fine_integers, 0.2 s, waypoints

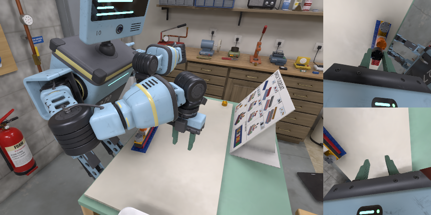R 551 -222 148, -1 -1 -100, 99 -14 0, 44. L 366 -116 155, 0 1 -100, -99 -12 0, 30. Base. Camera 648 -690 571, -30 80 -52, 93 37 3
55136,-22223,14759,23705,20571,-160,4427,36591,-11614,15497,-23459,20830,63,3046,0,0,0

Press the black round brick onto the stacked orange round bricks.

55147,-22178,14751,23705,20574,-156,4427,35677,-13064,15359,-23267,21168,64,28,2,-13,0
